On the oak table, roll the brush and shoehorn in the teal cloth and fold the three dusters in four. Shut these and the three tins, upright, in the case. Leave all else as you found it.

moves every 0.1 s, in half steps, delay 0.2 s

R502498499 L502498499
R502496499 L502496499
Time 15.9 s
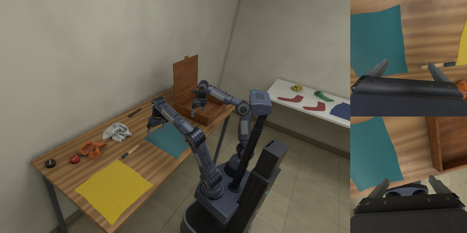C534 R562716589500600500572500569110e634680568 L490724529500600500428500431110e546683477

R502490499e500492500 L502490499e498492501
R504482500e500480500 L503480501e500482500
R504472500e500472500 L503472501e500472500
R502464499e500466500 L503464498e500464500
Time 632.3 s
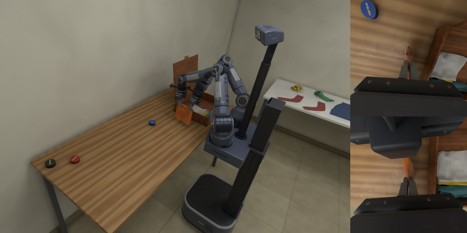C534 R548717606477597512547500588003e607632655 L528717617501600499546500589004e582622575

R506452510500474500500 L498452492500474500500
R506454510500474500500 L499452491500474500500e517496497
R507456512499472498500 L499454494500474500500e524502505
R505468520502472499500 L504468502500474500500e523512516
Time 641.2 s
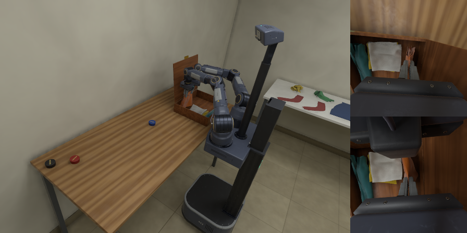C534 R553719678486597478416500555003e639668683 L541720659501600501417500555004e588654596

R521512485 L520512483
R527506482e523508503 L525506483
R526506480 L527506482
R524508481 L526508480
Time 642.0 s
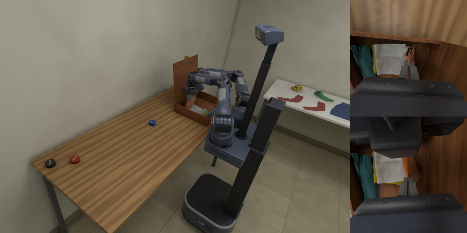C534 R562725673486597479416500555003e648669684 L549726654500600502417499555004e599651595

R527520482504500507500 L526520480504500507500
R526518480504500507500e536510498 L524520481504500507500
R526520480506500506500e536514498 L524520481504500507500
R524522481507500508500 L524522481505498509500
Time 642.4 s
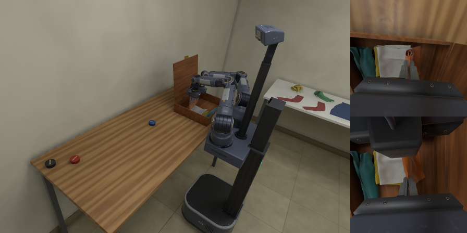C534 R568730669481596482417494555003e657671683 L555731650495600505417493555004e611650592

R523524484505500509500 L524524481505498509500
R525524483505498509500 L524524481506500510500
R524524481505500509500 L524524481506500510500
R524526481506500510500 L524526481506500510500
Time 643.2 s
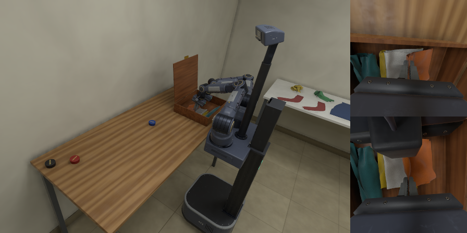C534 R577741663469594489418479554003e671674681 L565741644483598512419479554004e627653587

R515516489503500505500 L514518487504500507500
R509510492 L509510492
R504502495
hold
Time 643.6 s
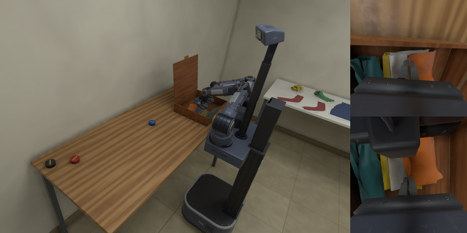C534 R580745661466594492419475553003e676677680 L568745642479597515420474553004e632655585

hold
R506496494501500502500 L508496493
R513494490 L515494489
R516494488 L516494488
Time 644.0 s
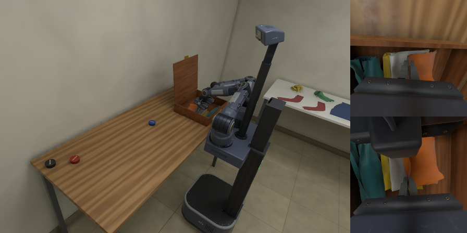C534 R581745661466594492419475553003e676677680 L568745642479597515420474553004e632655585

R515494489501500502510 L515494489500500500510
R509494492500500500507 L509494492500500500505
R506494494502500499515 L508496493500500500514
R503496494 L503496494
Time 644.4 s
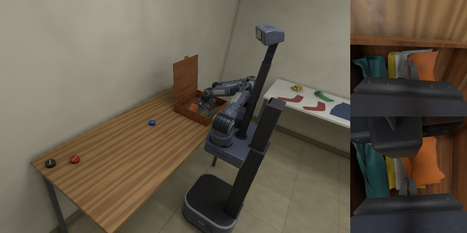C534 R584744659464593493420474553003e679676678 L571744640479597516420474553004e635654583

R505496493500500500515 L506496494500500500513
R506496494 L506496494
R504496495500500500516 L506496494500500500505
R504496495
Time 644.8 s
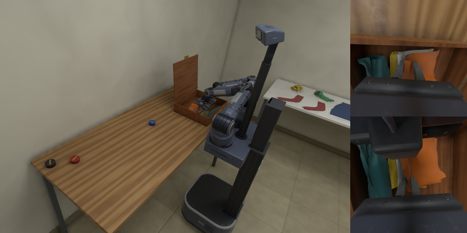C534 R585743658465593493420474554020e680675678 L572744639479597515420474554028e636653582

R504494495 L502494496
R506484494 L505484493
R508474493e510490494 L507472492499500498500
R508468491 L509466492
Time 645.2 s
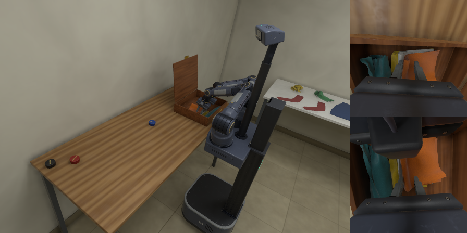C534 R585742658465593493420474554028e681674677 L573742638479597515420474554029e637652581

R508466491499500498500 L510466494
R509466492 L509468492e498472485
R508466493499498498506 L507466492499500498505e487462486
R501464495498498497500 L496464489497500495500e481464490
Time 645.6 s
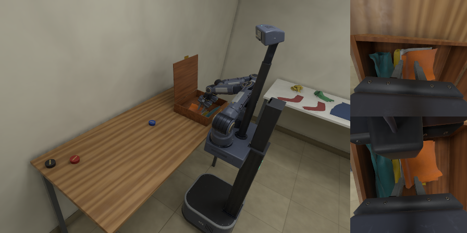C534 R587736656466594493419475554028e683671676 L574736637480597515419475554029e638649578

R495462499496500493511 L485462483496500493511
R491460501495500491500 L480462482495500491500
R491460501493500492505 L480460482495500491510
R493460500493500492500 L480460482494500494500
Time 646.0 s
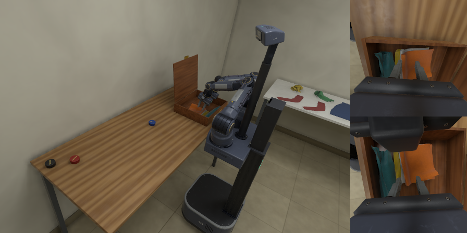C534 R587728656469595490418479554039e682666675 L573729635484598513419479554040e634642576

R494460501495500491506e481484504 L480460482496500493506
R493460500496500493500e481486504 L480460482495500491500
R493464500496500493500e481488504 L482464485495500491500
R495474499e485490502 L489476488
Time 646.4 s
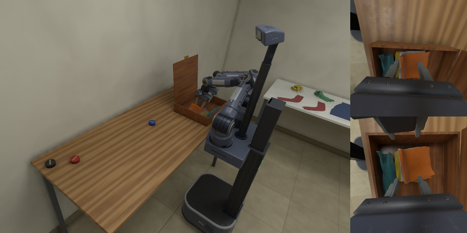C534 R585720657475596486417486554050e678661676 L569720632489599509418486555050e629636576

R499490498499500498500
L501498497
hold
hold
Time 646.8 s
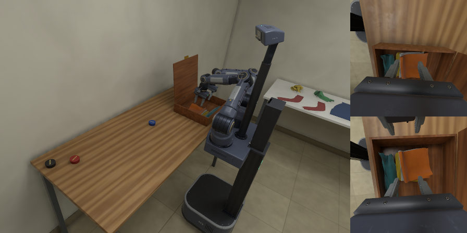C534 R585716657477596484417489555050e675659676 L566716630492599507417490555050e625633575

B500503500
B501509500
B502517500
R497498495 B503524500
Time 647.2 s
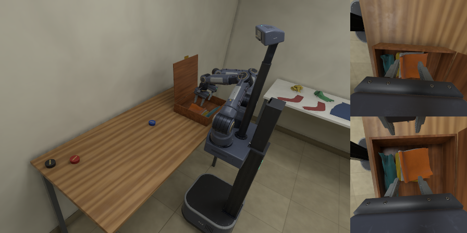C534 R584716657477596484417489555050e675659676 L566717630492599507417489555050e625633575

B504531499
B504537499
B505543500
B505548500
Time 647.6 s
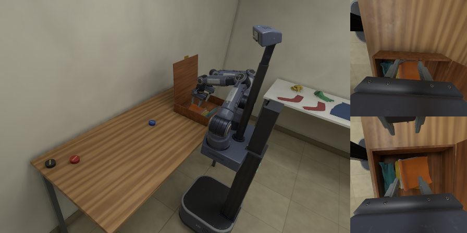C534 R575716646477596484417489555050e666659666 L557717620492599507417489555050e616633564

B506554499
B506558499
B507563500
B508566500
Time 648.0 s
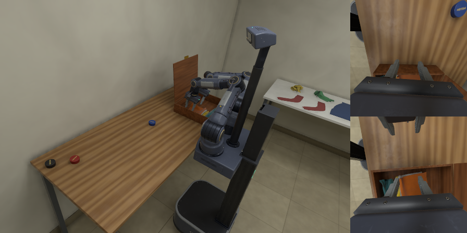C534 R563716632477596484417489555050e656659654 L545716605492599507417489555050e606633552

B508570499
B508572499
B508574500
B508573500
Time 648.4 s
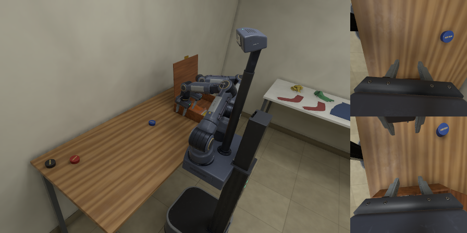C534 R542716607477596484417489555050e633659626 L524717581492599507417489555050e583633525

B508573499
B508572499
B508571499
B508571499
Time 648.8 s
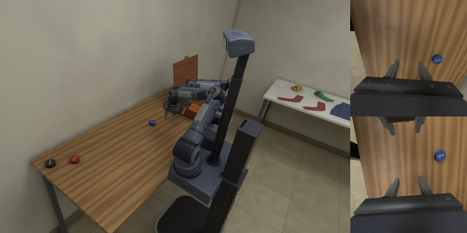C534 R524716586477596485417489555050e617659608 L506717559492599507418489556050e567633507

B508566500
B507563500
B507561499
B506556499
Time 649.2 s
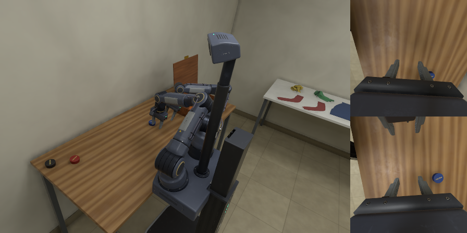C534 R503716561477596485417489555050e594659580 L485717535492599507418489556050e543633479

B506552500
B505546500
B505540500
B504533500
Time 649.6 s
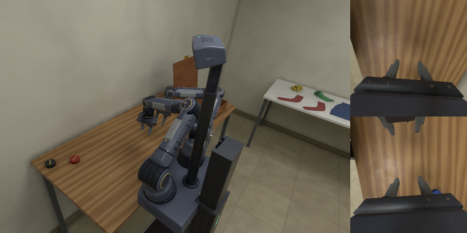C534 R490716546477596485417489555050e583659566 L471716519492599507418489556050e532633466

B503528499
B502520499
B501514500
hold
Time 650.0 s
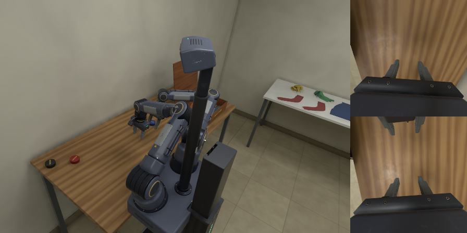C534 R481716536477596485418489556050e573659555 L463717509492599507418489556050e522633454

hold
hold
hold
hold
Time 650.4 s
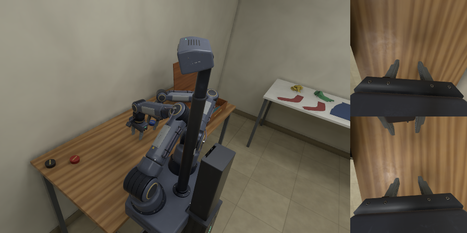C534 R480716534477596485418489556050e570659552 L461717507492599507418489556050e520633452

hold
hold
R491500492503492501525 L485502490499506503525
R478502485508484502500 L465504483498512504500
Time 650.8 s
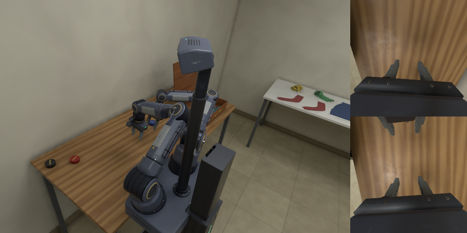C534 R479716534477596485418489556050e570659552 L461717507492599507418489556050e520633452

R465504479512474505500 L446508476497518506500
R458506476515468505500 L436510470498524508500
R454506473515466505500 L431510468496526509500
R454506473516466504500e442508515 L429510469496526509500
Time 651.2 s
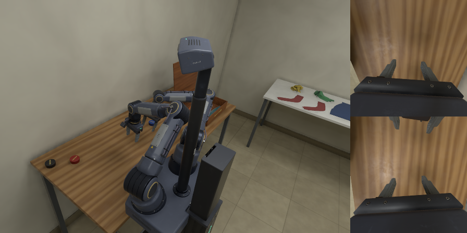C534 R474717531477596487411484542075e565659554 L453718504489599506424488564074e516632453

R454506473517464506500e440510512 L426510469496528509500
R454506473516464507500e442508508 L428510468496526509500
R454504473515466505500e444508507 L431510468496526509500
R453504474516466504500 L431510468496526509500
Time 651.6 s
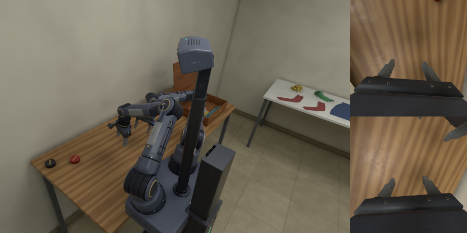C534 R464719526476597493404478516075e552660557 L437721498484599506440486578075e507630455

R452506473516466504500 L429510469494526510500
R453506472515464505500 L429510469497526511500
R454506473516464507500 L429510469497526511500
R454504473516466507500e447510496 L431510468496526509500
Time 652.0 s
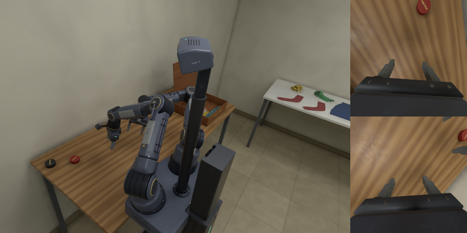C534 R454720521475597497404474488075e539661558 L422723492479598506457485589075e497628457

R453506472515466505500e444512495 L429510469496526509500
R452506473515466505500e445510493 L429510469496526509500
R454506473516466507500e450506490 L432508470496526509500
R454504473517466506500e449508488 L430508471496526509500
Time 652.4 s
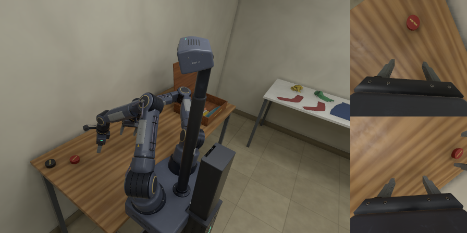C534 R443722516471596501412474461075e528663558 L407726486474596508476485596075e485627457

R454504473516466504500 L429510469497526511500
R452504473515464505500 L429510469496526509500
R453506472516464507500 L430508471496526509500
R453506472516466507500 L430510471496526509500
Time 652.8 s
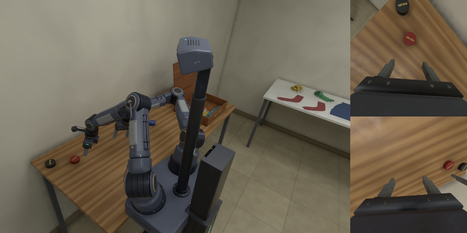C534 R432723510466594504428477434075e514664554 L389728480469594511499488599075e468626454

R454504473515468505500e456512484 L432510470496526509500
R453504472515466505500 L432510470497526511500e438510481
R452506473516464504500 L430510471497526511500
R452506473517464506500 L430510471496526509500
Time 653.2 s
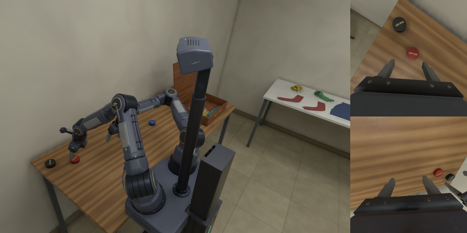C534 R423725505462592505446482418075e507665552 L376730475466593514517491598075e457627450

R454504473516466507500 L430508471496526509500
R454504473515466505500 L432510470496526509500
R458506476515468505500e467514482 L438508473498524508500e445522474
R463504475513470506500 L445508477498522508500
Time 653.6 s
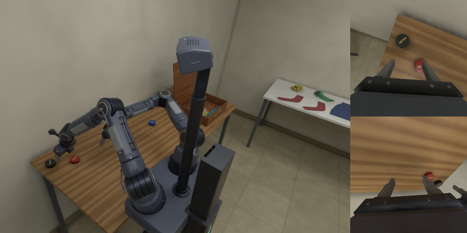C534 R412726500457590506469492405075e498667547 L361733469463591519536496593075e444629444

R473502481509478504500 L458506483497516506500
R481500488506486503500 L471502487499510505500
R492500493504492502500 L486500492499506503500
hold
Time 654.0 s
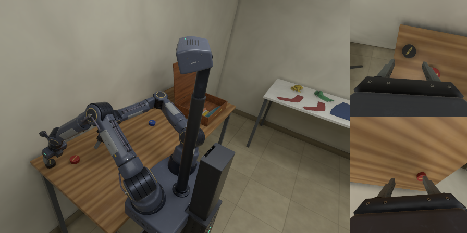C534 R405727496454589505488499401075e492668544 L350735465461589522549500587075e434633439

hold
L503498501
R502498499
hold
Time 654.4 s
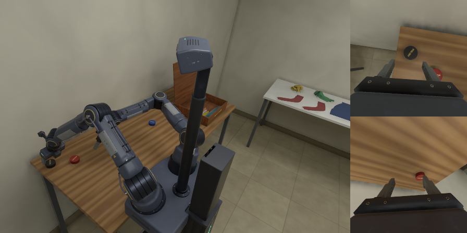C534 R404727495453588505491500400075e491668543 L348735465461589523550500586075e432634438

hold
L503498501
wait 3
L494514506
L487530514
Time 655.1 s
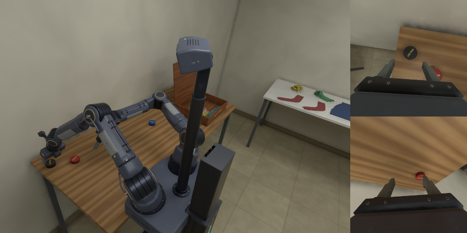C534 R404727495453588505491500400075e491668543 L348735465461589523550500587075e432634438

L484538516
L482538517
L482536517
L486534515503502501497
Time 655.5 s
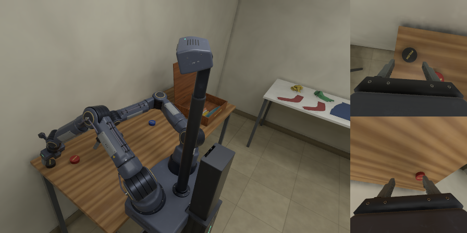C534 R404727495453588505491500400075e491668543 L346740467461589522550500586075e429639440

L488530511
L490522506500500500500
L493518504
L493518504
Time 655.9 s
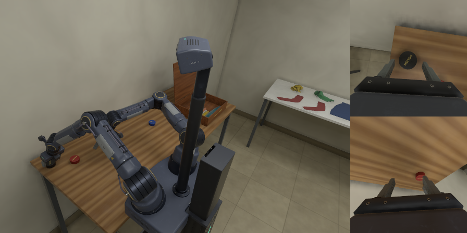C534 R404727495453588505491500400075e491668543 L342748471461589524551499586075e425647442

L493518504
L493518504
hold
L500502500
